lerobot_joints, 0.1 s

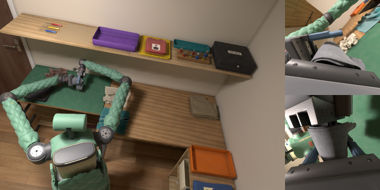R joints 108 39 -105 86 152 -101 -13, 747 -158 155, -67 37 -64, 57 -31 -77, 80. L joints 102 23 -109 87 -155 -60 -173, 756 -172 167, -48 -87 9, -43 14 -89, 4. Torso joints 407. Base. Camera -683 -39 1547, 58 -36 -73, -38 -91 15
{"right_j1.pos": 108.4, "right_j2.pos": 39.2, "right_j3.pos": -104.9, "right_j4.pos": 85.6, "right_j5.pos": 152.1, "right_j6.pos": -101.4, "right_j7.pos": -13.0, "right_grip.pos": 73, "left_j1.pos": 101.5, "left_j2.pos": 22.7, "left_j3.pos": -108.8, "left_j4.pos": 86.6, "left_j5.pos": -154.5, "left_j6.pos": -60.3, "left_j7.pos": -172.7, "left_grip.pos": 4, "t1.pos": 406.8, "forward.pos": 0.0, "left.pos": 0.0, "turn_left.pos": 0.0}

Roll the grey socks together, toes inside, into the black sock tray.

{"right_j1.pos": 108.3, "right_j2.pos": 39.2, "right_j3.pos": -104.9, "right_j4.pos": 85.6, "right_j5.pos": 152.2, "right_j6.pos": -101.4, "right_j7.pos": -13.0, "right_grip.pos": 73, "left_j1.pos": 101.5, "left_j2.pos": 22.7, "left_j3.pos": -108.8, "left_j4.pos": 86.6, "left_j5.pos": -154.6, "left_j6.pos": -60.3, "left_j7.pos": -172.8, "left_grip.pos": 3, "t1.pos": 406.8, "forward.pos": 0.0, "left.pos": 0.0, "turn_left.pos": 0.0}
